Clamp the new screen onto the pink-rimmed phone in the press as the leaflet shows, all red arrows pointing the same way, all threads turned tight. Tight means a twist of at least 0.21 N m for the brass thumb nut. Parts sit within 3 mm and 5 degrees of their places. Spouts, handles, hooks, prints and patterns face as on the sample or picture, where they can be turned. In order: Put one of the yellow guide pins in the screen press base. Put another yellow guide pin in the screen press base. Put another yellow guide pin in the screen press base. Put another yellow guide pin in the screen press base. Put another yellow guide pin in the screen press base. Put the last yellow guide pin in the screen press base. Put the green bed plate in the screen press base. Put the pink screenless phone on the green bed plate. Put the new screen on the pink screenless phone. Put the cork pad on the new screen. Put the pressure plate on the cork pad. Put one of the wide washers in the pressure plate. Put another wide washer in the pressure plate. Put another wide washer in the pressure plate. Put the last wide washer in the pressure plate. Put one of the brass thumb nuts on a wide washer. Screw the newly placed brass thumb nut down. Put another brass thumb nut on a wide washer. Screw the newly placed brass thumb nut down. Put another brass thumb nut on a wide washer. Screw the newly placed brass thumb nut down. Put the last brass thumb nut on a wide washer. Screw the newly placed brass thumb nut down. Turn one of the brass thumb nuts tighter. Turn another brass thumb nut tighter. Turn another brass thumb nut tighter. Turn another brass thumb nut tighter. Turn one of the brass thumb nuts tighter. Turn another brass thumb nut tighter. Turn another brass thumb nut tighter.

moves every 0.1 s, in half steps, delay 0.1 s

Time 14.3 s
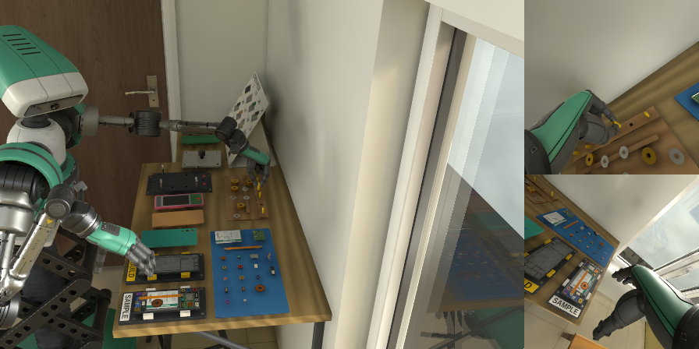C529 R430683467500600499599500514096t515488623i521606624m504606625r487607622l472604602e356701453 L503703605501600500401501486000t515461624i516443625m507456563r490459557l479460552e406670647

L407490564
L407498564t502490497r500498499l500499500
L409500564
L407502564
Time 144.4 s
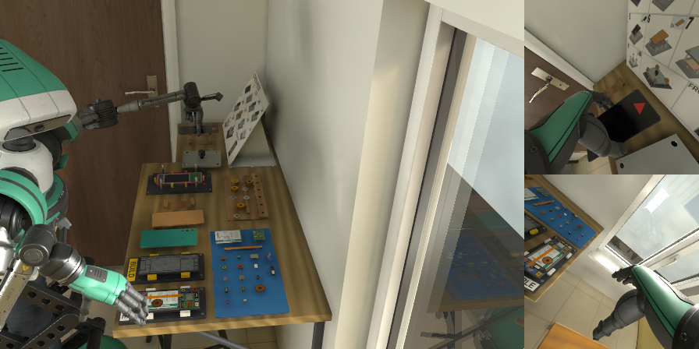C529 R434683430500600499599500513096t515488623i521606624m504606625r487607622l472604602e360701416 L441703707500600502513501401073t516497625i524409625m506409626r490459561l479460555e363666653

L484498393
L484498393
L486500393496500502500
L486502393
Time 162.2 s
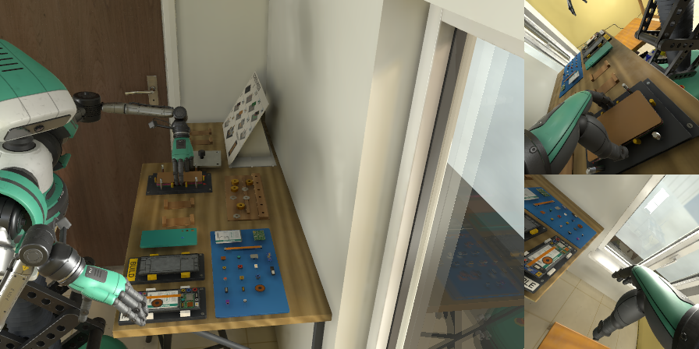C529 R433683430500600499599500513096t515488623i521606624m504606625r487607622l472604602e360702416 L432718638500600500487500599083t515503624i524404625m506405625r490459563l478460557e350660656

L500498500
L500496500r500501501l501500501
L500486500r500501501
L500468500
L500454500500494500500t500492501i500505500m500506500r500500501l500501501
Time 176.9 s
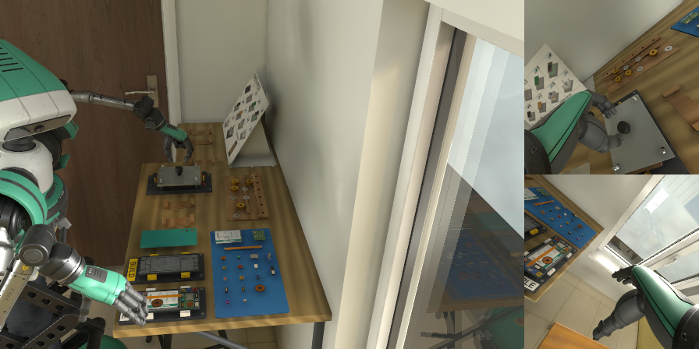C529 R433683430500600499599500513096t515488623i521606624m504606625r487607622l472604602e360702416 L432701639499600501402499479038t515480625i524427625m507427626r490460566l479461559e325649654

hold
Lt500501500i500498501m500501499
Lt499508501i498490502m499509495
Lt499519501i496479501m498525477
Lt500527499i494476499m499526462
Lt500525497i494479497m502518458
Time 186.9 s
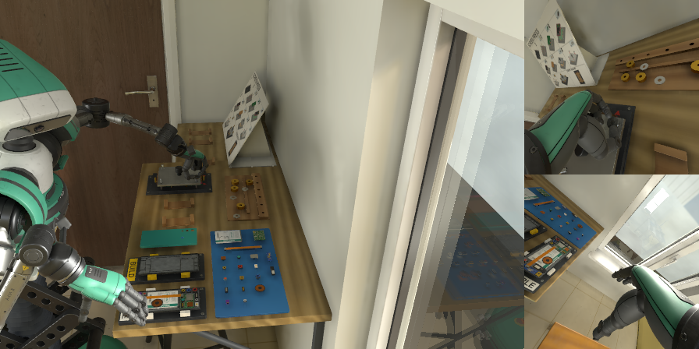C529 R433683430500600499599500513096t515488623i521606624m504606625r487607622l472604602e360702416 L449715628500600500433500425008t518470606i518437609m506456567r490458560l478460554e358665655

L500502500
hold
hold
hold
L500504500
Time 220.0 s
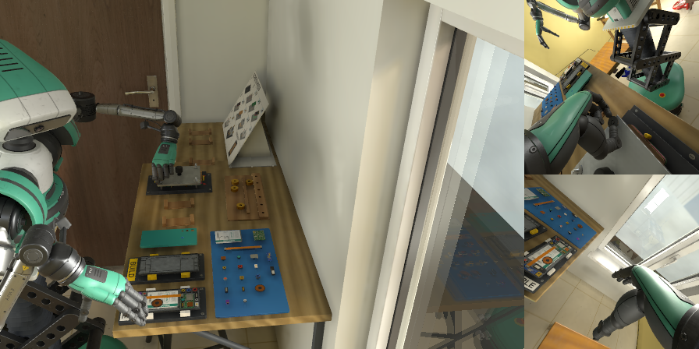C529 R433683430500600499599500513096t515488623i521606624m504606625r487607622l472604602e360702416 L419716623500600500520500598008t518470606i518437608m506456568r490458560l478460555e346661657

L500514500
L500510500
L500508500
L500506500t499500499i500503499
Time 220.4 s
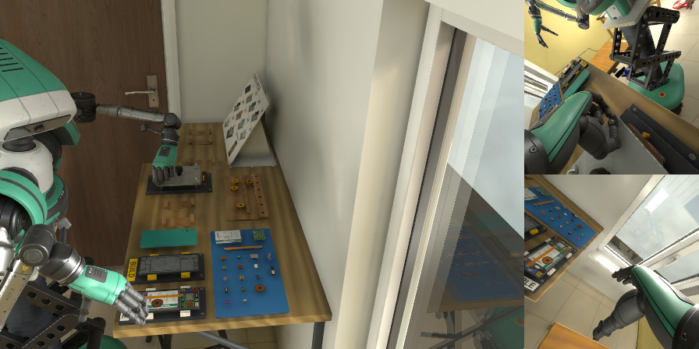C529 R433683430500600499599500513096t515488623i521606624m504606625r487607622l472604602e360702416 L419718623500600500520500598008t518470606i518437608m506456568r490458560l478460555e346661656

Lt499500500i500501500
Lt500501500i500499500
Lt500501500i500498500
Lt501502500i500497500
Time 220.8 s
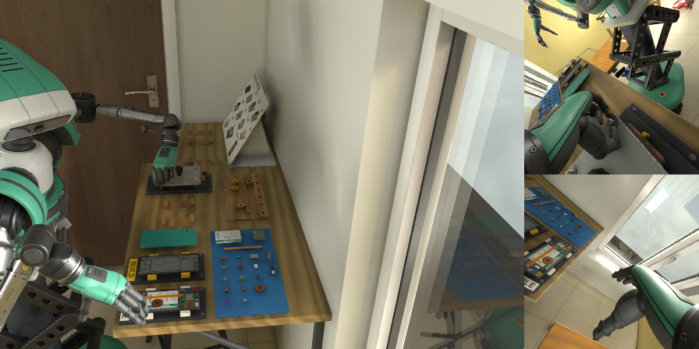C529 R433683430500600499599500513096t515488623i521606624m504606625r487607622l472604602e360702416 L419719623500600500520500598009t517471606i518437608m506456568r490458560l478460555e346661656

Lt500504500i499496500m500500502r500500502l500500502
Lt500503500
hold
Li500499500m500500502r500501501l501500501
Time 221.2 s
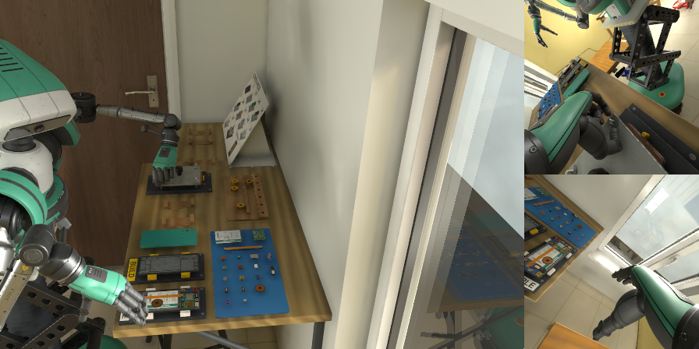C529 R433683430500600499599500513096t515488623i521606624m504606625r487607622l472604602e360702416 L419719623500600500520500598015t518474606i517433608m506456569r490458562l478460556e346661656

Lm500501503r500500502l501500501
Lm500501504r500500502l500500502
L500498500m500500503r500500502l500500502
L500492500
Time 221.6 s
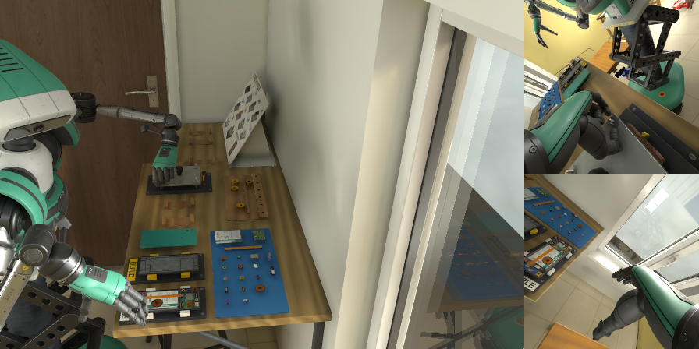C529 R433683430500600499599500513096t515488623i521606624m504606625r487607622l472604602e360702416 L419719623500600500520500598015t517474606i517432608m506457573r490459564l478460558e346661656

L498476500r500501501
L498458500r500501501l501501501
L500442500
L500434500r500500501
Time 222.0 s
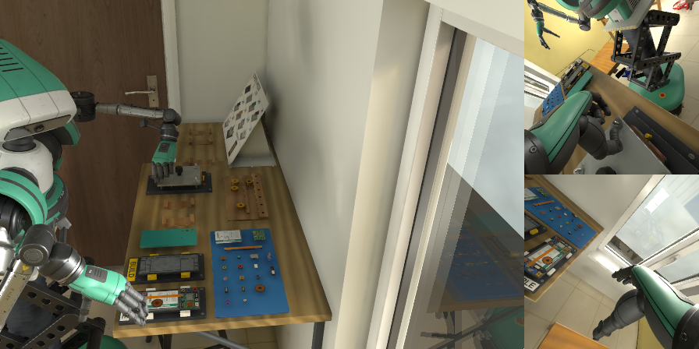C529 R433683430500600499599500513096t515488623i521606624m504606625r487607622l472604602e360702416 L419713623500600500520500598015t517474606i517432608m506456574r490460565l479461559e345660657

L500440500r500500501
L500454500
L500474500
hold
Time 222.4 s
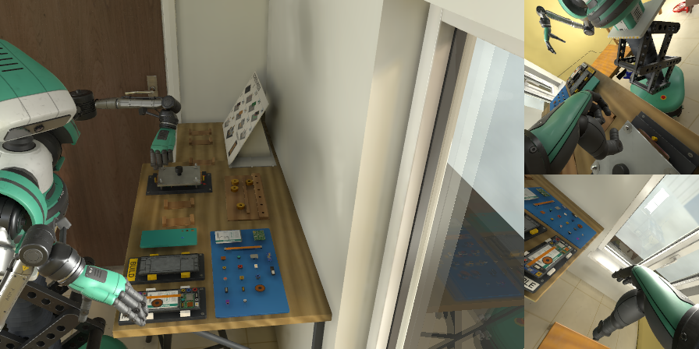C529 R433683430500600499599500513096t515488623i521606624m504606625r487607622l472604602e360702416 L419702623500600500520500598015t517474606i517432608m506456574r490460566l479461560e345659657

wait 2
Lt500501501i500499502
Lt500506509i498491511
Lt500518517i497477517
Lt500528516i498470513
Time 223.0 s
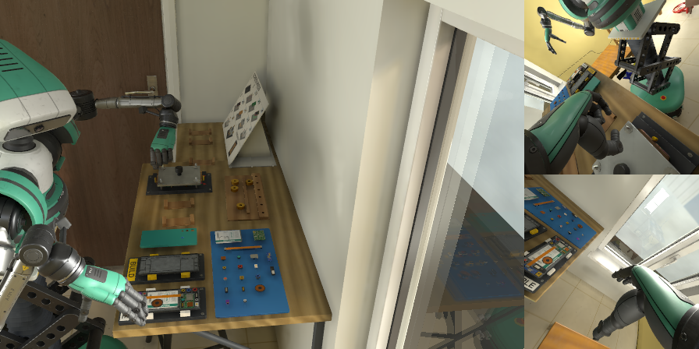C529 R433683430500600499599500513096t515488623i521606624m504606625r487607622l472604602e360702416 L419701623500600500520500598021t518478612i516426615m506456574r490460566l479461560e346659657

Lt499529508i500476505
Lt499521500
Lt498510498i501493499
Lt498505499
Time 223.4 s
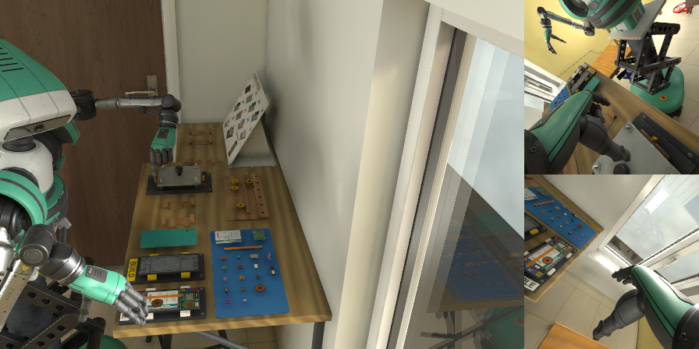C529 R433683430500600499599500513096t515488623i521606624m504606625r487607622l472604602e360702416 L419701623500600500520500598067t517509624i515398624m506456574r490460566l479461560e346659657

hold
hold
L512490495500498500500t500495501i500501500
L526484489500494500500t500488502i499506502e524504499
L551486482500488500500t500486501i499511501
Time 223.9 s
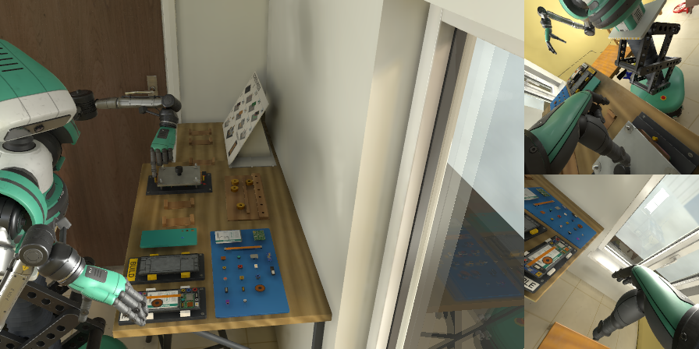C529 R433683430500600499599500513096t515488623i521606624m504606625r487607622l472604602e360702416 L420701623500600500520500598071t515512623i515395624m506456574r490460566l479461560e347659657

L569492477500482500500t500487500i500515501
L581498471500480500500t500489500i500512500
L585498470500480498500t500488500i500511500
L585498470500480498500t500486500i500512500
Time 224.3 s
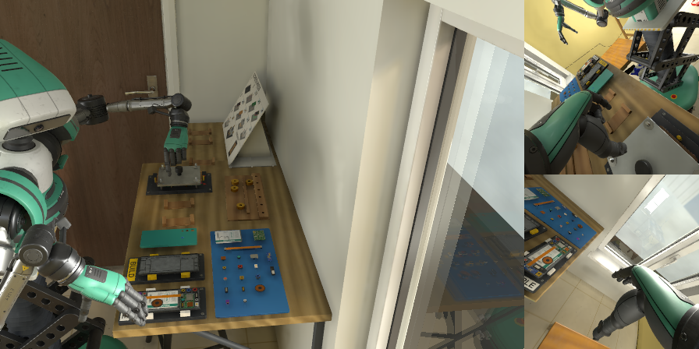C529 R433683430500600499599500513096t515488623i521606624m504606625r487607622l472604602e360701416 L433699618499600500509500600047t515495624i515410625m506456574r490460566l479461560e358663655

L583500469500480498500t500486500i500512500
L583500469500478498500t500490500i500512500e565508475
L585500470500478498500t500501500i500502500e563504473
L585498472500480498500t501496499i501507499m500500498r500500498l500499498e565504467
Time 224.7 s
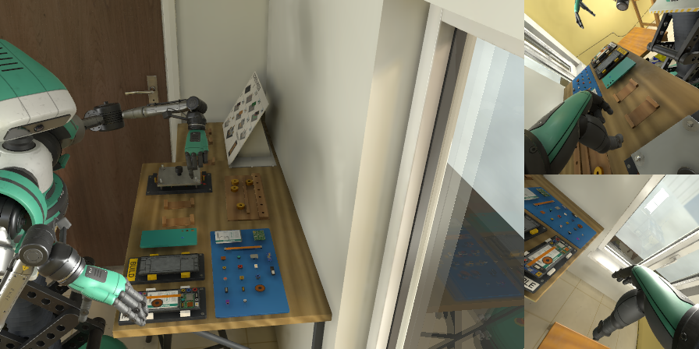C529 R433683430500600499599500513096t515488623i521606624m504606625r487607622l472604602e360702416 L450699611499600500494500600024t515480625i515424625m506456574r490460566l479461560e372667650

L583500471500480500500t500499500i500504500m500500501r500501500l500499500e564502463
L585500470500480498500t500499500i500503500m500500501r499500500l501500500e562500459
L585502470500480498500t500495499i500506499m500500498r500500499l500500499e560496456
L583508471500478498500t499500500i500501500m499500500r500499500l500501500
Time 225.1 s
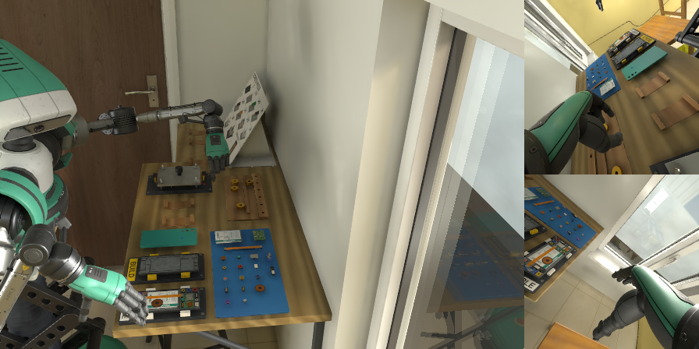C529 R434683430500600499599500513096t515488623i521606624m504606625r487607622l472604602e360702416 L468699605499600500480500598020t515478624i515429625m506456574r490460566l479460559e386667642

L583516471500478498500t500496499i500504499m500500499
L575532473500480498500t500501501i500498501m500500502r500500501
L561548479500482498500
L536564490500488498500
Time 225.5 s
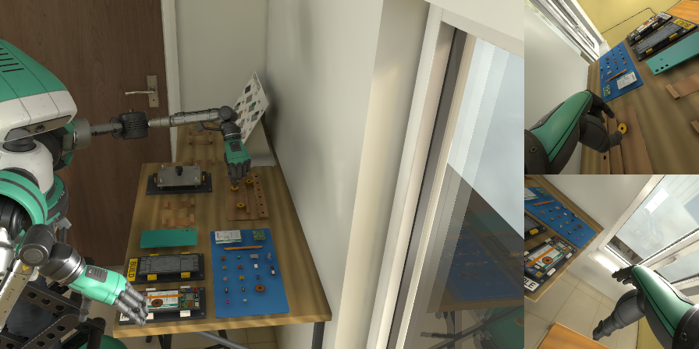C529 R434683430500600499599500513096t515488623i521606624m504606625r487607622l472604602e360702416 L485702598499600500465500594016t515476624i515432625m506457573r490460566l479461559e398667631

L516570499
L502560502
L500538500
L498518500
